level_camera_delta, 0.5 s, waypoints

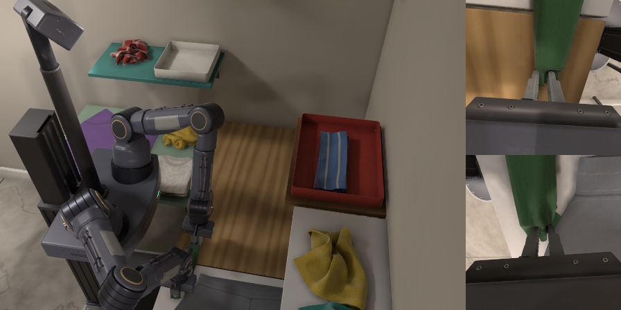R -214 1389 735, -9 100 2, 97 9 -22, 15. L -162 1390 952, -10 99 2, -97 -10 22, 13. Base. Camera 2154, -1 70 72, 100 2 0

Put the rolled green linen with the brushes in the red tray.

R495503501501500501492 L496501501500500500493 B500500500
